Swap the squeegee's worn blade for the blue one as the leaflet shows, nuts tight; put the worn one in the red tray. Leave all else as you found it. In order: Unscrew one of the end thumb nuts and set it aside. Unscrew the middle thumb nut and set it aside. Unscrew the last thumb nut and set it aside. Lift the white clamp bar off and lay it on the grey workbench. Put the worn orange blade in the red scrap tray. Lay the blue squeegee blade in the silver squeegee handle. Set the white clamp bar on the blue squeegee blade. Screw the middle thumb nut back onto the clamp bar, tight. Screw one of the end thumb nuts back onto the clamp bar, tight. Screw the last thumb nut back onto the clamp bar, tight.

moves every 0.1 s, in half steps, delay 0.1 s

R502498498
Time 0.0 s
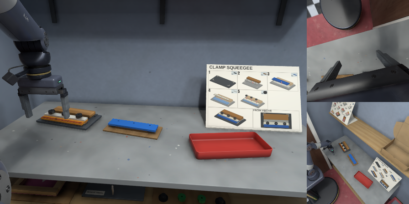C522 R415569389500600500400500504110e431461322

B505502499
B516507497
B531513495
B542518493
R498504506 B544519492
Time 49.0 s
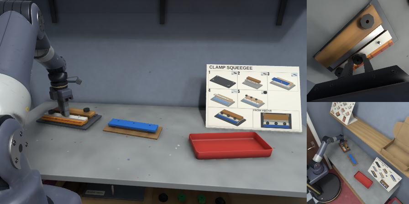C522 R394601459500600500586500449029e412499389

R502498498500444500500
R502498498500472500500
R502498498500490500500
hold
hold
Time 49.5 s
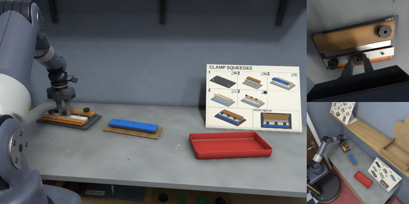C522 R394601459500600500599500484029e412498389

R502498498500500500510
R502498498500500500507
hold
hold
R500498498500518500500
R500498498500564500500
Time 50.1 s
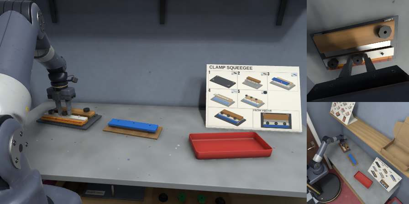C522 R394601459500600500599500484036e412498389

R502498498500602500500
R502498498500620500500
R502498498500620500500
R500498498500618500500
R502498498500620500500
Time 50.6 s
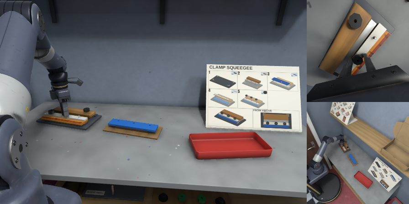C522 R394601460500600500552500415036e412499389

R502498498500622500500
R502498498502618500500
R500498498502620500500
R500498498500618500500
R500498498500620500500
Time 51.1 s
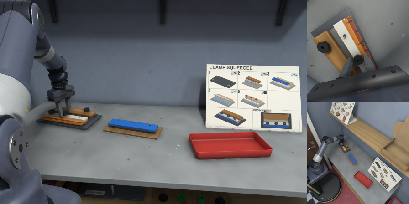C522 R394601459500600500446500416036e412498389

R502498498500620500500
R502498496500620500500
R502498498500618500500
R502498498500620500500
R502498498502622500500
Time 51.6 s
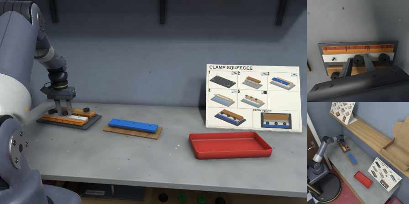C522 R394601459500600500401500511036e412499389

R502498498502622500500
R500498498500620500500
R500498498500618500500
R502498498502618500500
R502498498502618500500
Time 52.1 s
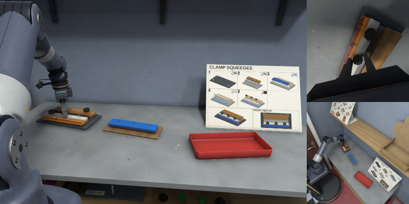C522 R394601460500600500468500595036e412499389

R502498498500620500500
R500498498500622500500
R500498498502608500500
R502498498502576500500
R502498498500540500489
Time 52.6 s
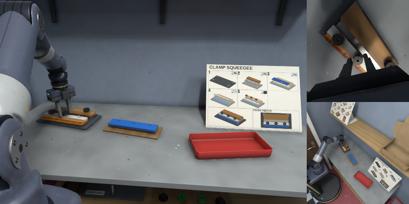C522 R394601459500600500569500573036e412499389

R502498498500516500500
R500498498500504500500
hold
hold
hold
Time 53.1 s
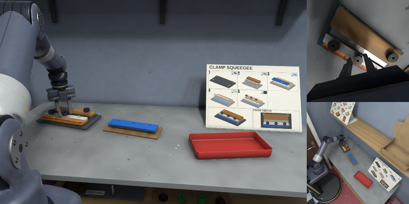C522 R394601460500600500581500559036e412499389

hold
hold
R502498496500482500500
R502498496500436500495
R502498496500398500500
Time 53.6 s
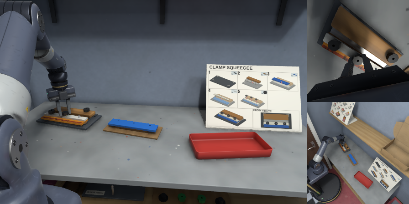C522 R394601460500600500578500563029e412499389

R502498498500382500500
R502498498500378500500
R502498498498380500500
R502498498498382500500
R502498498500380500500
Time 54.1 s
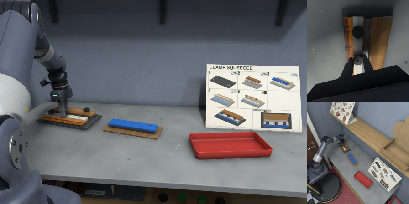C522 R394601459500600500485500599029e412498389

R502498498500378500500
R502498498498380500500
R502498500498382500500
R502498500500380500500
R502498498500378500500
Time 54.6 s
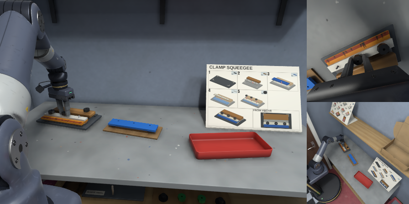C522 R394601459500600500405500531029e412499389

R502498498500380500500
R502498498500380500500
R502498498500380500500
R500498498498380500500
R500498498498378500500
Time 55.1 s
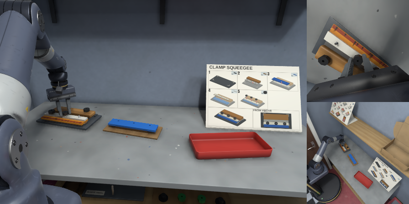C522 R394601459500600500431500428029e412498389

R500498498500380500500
R500498498500382502500
R500498498500382502500
R500498498500378500500
R500498496500380500500
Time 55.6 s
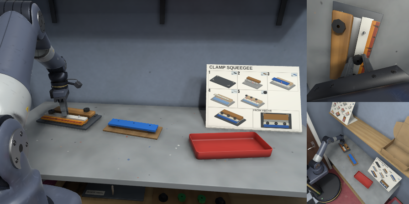C522 R394601460500600500535500406029e412499389

R500498496498382500500
R502498496498392500500
R502498498500424500500
R502498498500458500500
R502498498500482500500
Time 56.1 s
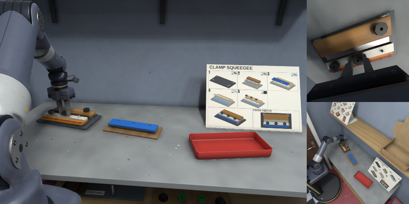C522 R394601460500600500597500477029e412498389

hold
hold
R502498498500502500510
R502498498500502500507
R502498498500504500500
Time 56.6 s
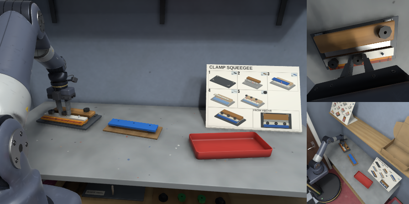C522 R394601460500600500599500484035e412498389

R500498498500540500500
R500498498500586500500
R502498498500612500500
R502498498500620500500
R502498498502620500500
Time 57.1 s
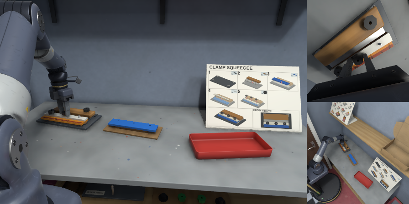C522 R394601459500600500577500436036e412499389

R500498498502618500500
R500498498500620500500
R502498498500620500500
R502498498500620500500
R502498496500618500500
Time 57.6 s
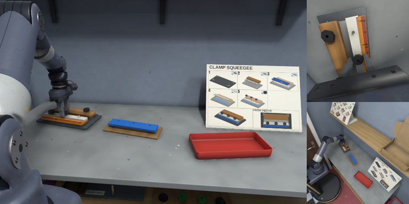C522 R394601460500600500475500403036e412499389

R502498498500620500500
R502498498502620500500
R500498498502620500500
R500498498500622500500
R500498498500618500500
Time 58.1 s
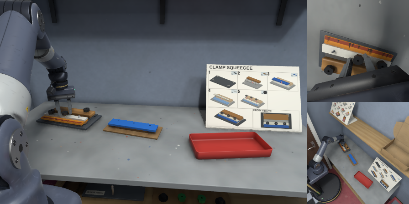C522 R394601459500600500402500479036e412498389

R502498498500618500500
R502498498502620500500
R502498498502618500500
R502498498500620500500
R500498498500618500500
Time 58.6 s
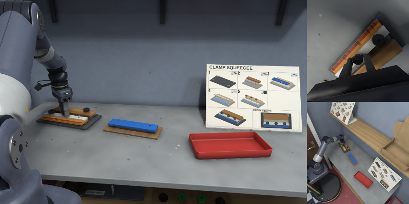C522 R394601459500600500439500579036e412498389

R502498498502618500500
R502498498502620500500
R502498498500618500500
R500498498500616500500
R500498498502592500500
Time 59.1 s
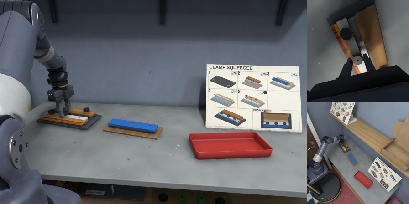C522 R394601460500600500543500590036e412499389

R502498498502558500489
R502498498500528500500
hold
hold
R502498498500496500500
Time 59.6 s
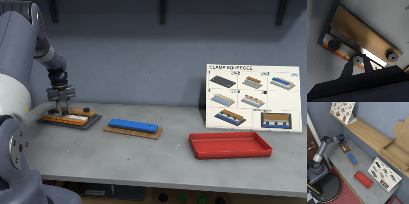C522 R394601459500600500581500559029e412499389

R502498498500460500500
R502498498500412500500
R502498498500388500500
R500498498500382500500
R500498498498382500500
